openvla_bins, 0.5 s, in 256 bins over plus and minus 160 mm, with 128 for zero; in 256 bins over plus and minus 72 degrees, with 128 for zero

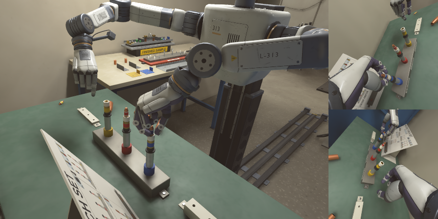R -252 -68 777, -7 87 48, 36 47 -80, 12, tips 15 28 124, 15 66 126, 7 43 74, -10 41 66, -22 39 59. L -31 52 567, -7 88 47, 100 7 1, 10, tips 15 -34 124, 24 -62 126, 6 -57 124, -10 -43 56, -22 -42 51. Base. Camera 502, 7 -88 -48

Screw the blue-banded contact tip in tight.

128 128 128 128 128 128 31 128 128 128 128 128 128 128 128 128 128 128 128 128 128 128 128 127 128 133 65 93 26 128 128 128 128 128 128 128 128 128 128 128 128 128 128 128 128 128 128
